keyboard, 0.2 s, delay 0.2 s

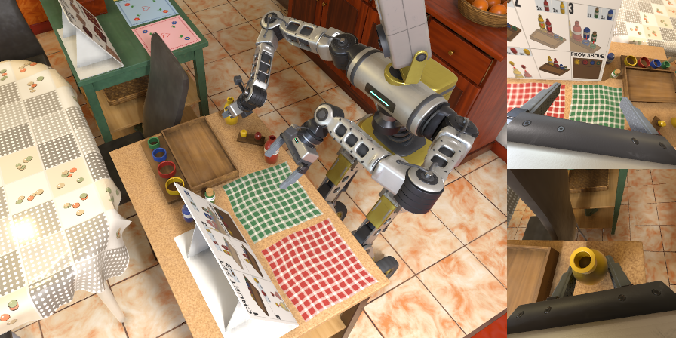R -82 1130 1190, -45 76 46, 72 0 70, 51. L 68 926 746, -61 77 -20, -31 0 95, 110. Base. Camera 1181, 0 78 63, 100 0 0

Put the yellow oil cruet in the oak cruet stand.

R> a14 r25 s25 q4 x10
